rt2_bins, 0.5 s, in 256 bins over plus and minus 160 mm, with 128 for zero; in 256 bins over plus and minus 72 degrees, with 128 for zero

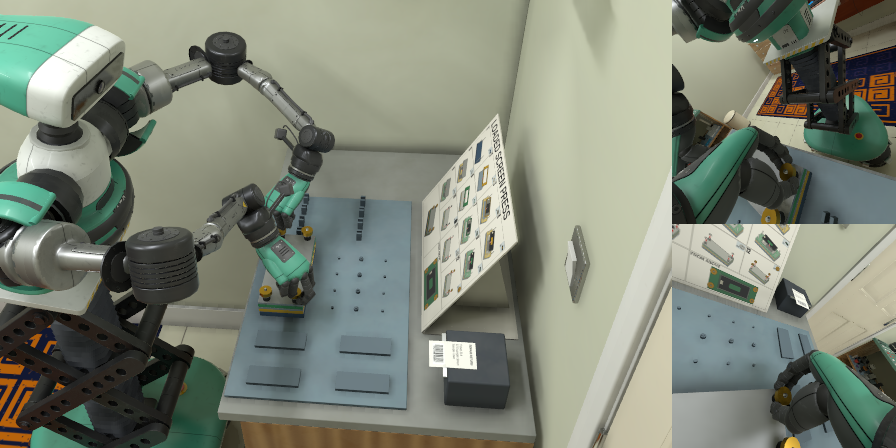R 482 -32 73, -1 1 -100, 85 -53 -2, 17, tips 16 30 124, 24 60 126, 7 64 125, -10 42 56, -22 41 51. L 419 154 78, -1 0 -100, 66 75 0, 18, tips 19 -30 124, 23 -63 125, 5 -63 125, -10 -42 56, -22 -41 51. Base. Camera 680 -966 1080, -9 75 -66, 99 10 -2

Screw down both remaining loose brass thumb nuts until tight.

0 129 128 128 127 127 52 250 128 128 128 128 128 128 128 129 129 128 128 128 128 128 128 129 128 128 127 128 53 246 125 128 127 128 127 128 128 128 128 128 128 128 128 128 128 128 128 128
